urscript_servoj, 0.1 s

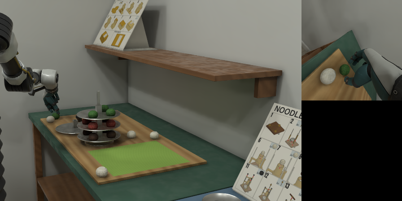R joints 50 -2 39 4 -47 -43, 711 -214 57, 22 -32 -92, 82 57 -1, 44, tips 15 17 125, 24 76 125, 6 76 125, -10 40 66, -22 39 59. Torso joints 388. Base. Camera -1231 -612 540, 98 -4 -22, -4 -100 1
servoj([0.8800, -0.0378, 0.6850, 0.0669, -0.8144, -0.7491])
rq_move(138)
set_thumb([0.015, 0.017, 0.125])
set_index([0.024, 0.076, 0.125])
set_middle([0.006, 0.076, 0.125])
set_ring([-0.010, 0.040, 0.066])
set_little([-0.022, 0.039, 0.059])
set_torso([0.388])
set_base([0.000, 0.000, 0.0000])

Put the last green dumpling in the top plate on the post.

servoj([0.8936, -0.0364, 0.6055, 0.0720, -0.7448, -0.7567])
rq_move(161)
set_thumb([0.015, 0.021, 0.125])
set_index([0.024, 0.071, 0.125])
set_middle([0.006, 0.071, 0.125])
set_ring([-0.010, 0.041, 0.066])
set_base([0.000, 0.000, 0.0001])
